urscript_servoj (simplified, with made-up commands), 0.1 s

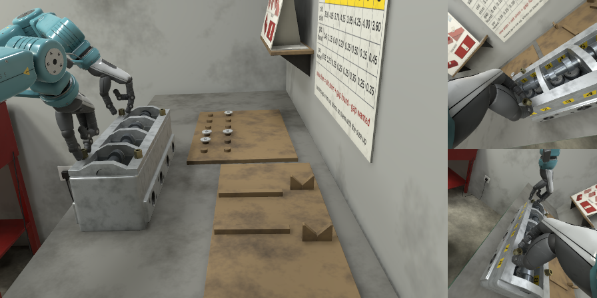R joints 119 39 -91 104 110 -60 -10, 495 -67 151, 0 0 -100, 28 96 0, 10, tips 15 29 124, 16 65 125, 7 43 74. L joints 138 50 -111 118 76 -77 78, 534 218 151, 0 0 -100, -99 -16 0, 9, tips 15 -29 124, 15 -65 126, 7 -42 72. Torso joints 205. Base. Camera 702 -809 430, 9 92 -38, 99 -12 -4
right: servoj([2.0729, 0.6886, -1.5855, 1.8174, 1.9225, -1.0403, -0.1674])
right: rq_move(229)
right: set_thumb([0.015, 0.029, 0.124])
right: set_index([0.016, 0.065, 0.125])
right: set_middle([0.007, 0.043, 0.074])
left: servoj([2.4023, 0.8682, -1.9350, 2.0642, 1.3305, -1.3362, 1.3683])
left: rq_move(231)
left: set_thumb([0.015, -0.029, 0.124])
left: set_index([0.015, -0.065, 0.126])
left: set_middle([0.007, -0.042, 0.072])
set_torso([0.205])
set_base([0.000, 0.000, 0.0000])

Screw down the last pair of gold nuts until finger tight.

right: servoj([1.9627, 0.5850, -1.4650, 1.5850, 2.1431, -1.2820, -0.7437])
right: rq_move(228)
right: set_thumb([0.014, 0.030, 0.124])
right: set_index([0.016, 0.064, 0.125])
left: servoj([2.4115, 0.7031, -1.9626, 1.9868, 1.3778, -1.5673, 1.8062])
left: set_index([0.016, -0.064, 0.126])
set_base([0.000, 0.000, -0.0001])
